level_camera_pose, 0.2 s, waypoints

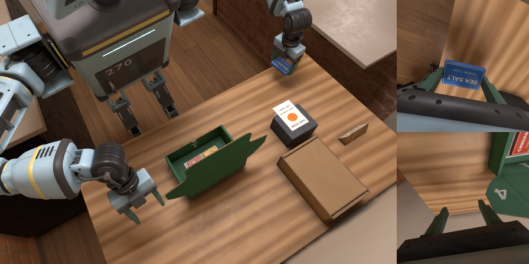R -180 712 141, 25 91 -33, 80 0 60, 70. L 295 796 726, 0 100 0, 59 0 -80, 84. Base. Camera 1668, -5 88 47, 100 6 0
R455678285525591467580500560070 L574699431500600500559500420084 B500500500

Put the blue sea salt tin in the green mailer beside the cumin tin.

L574697431500600500559500420079
